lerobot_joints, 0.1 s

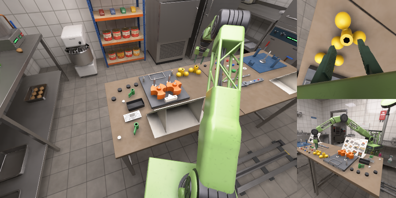R joints 7 58 65 0 57 12, 1074 -123 107, 0 0 -100, -32 -95 0, 50. Torso joints 715. Base. Camera 16 205 772, 64 9 -77, 13 -99 0
{"j1.pos": 6.9, "j2.pos": 58.2, "j3.pos": 64.7, "j4.pos": 0.2, "j5.pos": 57.2, "j6.pos": 11.8, "grip.pos": 48, "t1.pos": 715.3, "forward.pos": 0.0, "left.pos": 0.0, "turn_left.pos": 0.0}

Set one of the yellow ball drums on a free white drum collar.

{"j1.pos": 6.9, "j2.pos": 58.7, "j3.pos": 64.9, "j4.pos": 0.1, "j5.pos": 56.6, "j6.pos": 11.8, "grip.pos": 48, "t1.pos": 715.1, "forward.pos": -0.1, "left.pos": -0.1, "turn_left.pos": 0.0}
